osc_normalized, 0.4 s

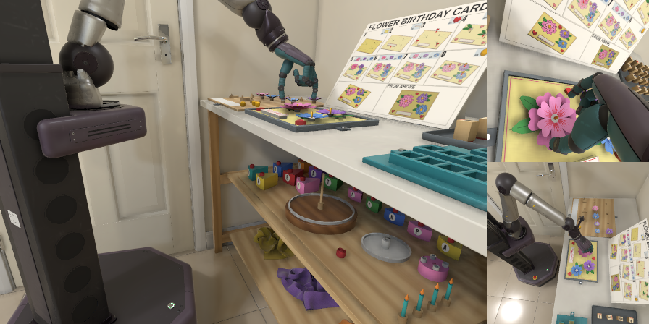R 407 -410 839, 0 -1 -100, 37 -93 1, 49, tips 15 3 125, 15 91 126, 6 43 74, -10 40 66, -21 39 59. Base. Camera -352 -697 901, 81 50 -31, 52 -85 0

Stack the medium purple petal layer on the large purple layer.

[0.003, -0.002, 0.043, 0.000, 0.000, 0.000, -0.03, 0.000, 0.000, 0.000, 0.000, 0.006, 0.000, 0.000, 0.000, 0.000, 0.000, 0.000, 0.000, 0.000, 0.000, 0.000, 0.000, 0.000, 0.000]
